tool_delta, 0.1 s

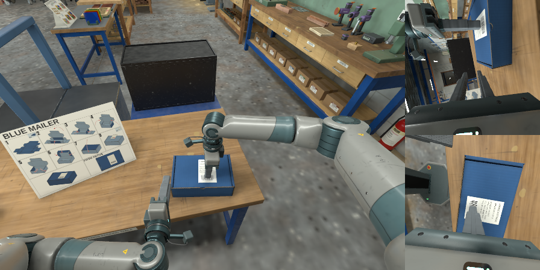R 22 663 415, -6 100 -7, -3 7 100, 0. L -128 607 344, -2 26 96, 1 96 -26, 30. Base. Head 0 46. Camera 767, 0 72 69, 100 0 0

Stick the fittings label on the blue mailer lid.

R500499513501500500500 L500500501 B500500500
